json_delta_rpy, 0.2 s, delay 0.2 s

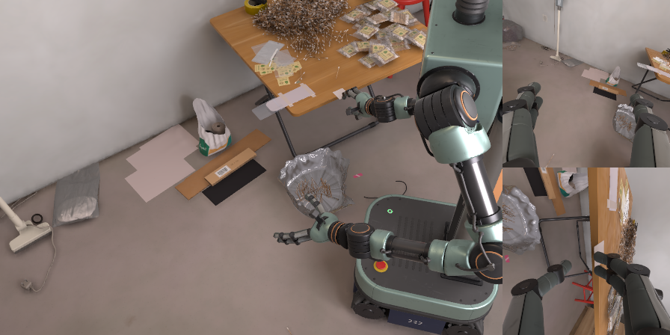R 353 -358 545, 61 -62 -50, 34 -36 87, 32, tips 0 -30 145, 12 19 147, -12 19 147. L 399 253 637, 84 -39 -37, -34 -92 18, 126, tips 0 75 145, 12 -74 147, -12 -74 147. Camera 146 1086 1853, 27 -61 -75, -95 -29 -10

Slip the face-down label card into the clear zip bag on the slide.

{"right": {"position": {"x": 0.8, "y": -0.5, "z": 1.2}, "rotation": {"roll": -1.9, "pitch": -2.1, "yaw": 0.1}, "grip": 0.12, "thumb": {"thumb_x": 0.0, "thumb_y": -0.7, "thumb_z": -2.0}, "index": {"index_x": 0.0, "index_y": -3.7, "index_z": -2.0}, "middle": {"middle_x": 0.0, "middle_y": -4.8, "middle_z": -2.0}}}
